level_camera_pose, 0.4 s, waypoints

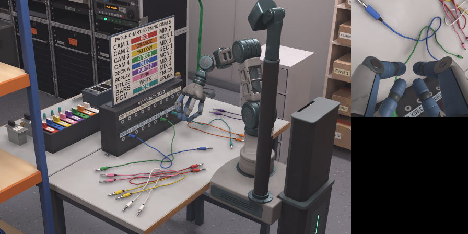R 44 1029 2169, -38 83 -40, -92 -40 5, 22, tips 0 -21 157, 21 0 158, 0 20 158, -21 0 158. Base. Camera 2016, 0 43 90, 100 0 0
R511757792462583460408460505022t500500500i500500500m500500500r500500500 B500500500

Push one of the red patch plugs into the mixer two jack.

R511757781488586451418464456023t500500501
